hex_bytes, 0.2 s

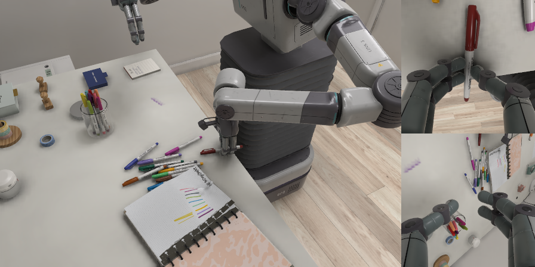R -189 515 889, 23 77 -60, 27 -64 -72, 25, tips 0 -22 145, 12 21 146, -12 21 146. L 75 763 674, 0 100 0, -23 0 97, 5, tips 0 12 145, 12 -11 146, -12 -11 146. Camera 1530, 0 72 69, 100 0 0

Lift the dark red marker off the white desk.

800800800800800800CB68008008008008008008008008007928007FF800800800FFF800800800800800800800800800
